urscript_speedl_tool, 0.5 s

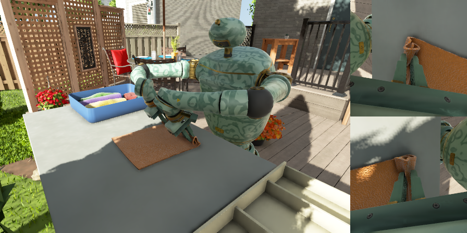R -35 399 884, 44 85 28, 64 -52 56, 10. L 65 399 726, 44 85 28, -69 52 -50, 9. Base. Camera 1232, 0 39 92, 100 -1 0

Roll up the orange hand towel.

speedl(in_tool([0.003, -0.025, -0.010, 0.16, 0.02, 0.00]), a=5) # right
rq_move(198) # right
speedl(in_tool([-0.001, 0.023, -0.012, -0.17, 0.00, 0.01]), a=5) # left
rq_move(196) # left
set_base([0.000, 0.000, 0.000])
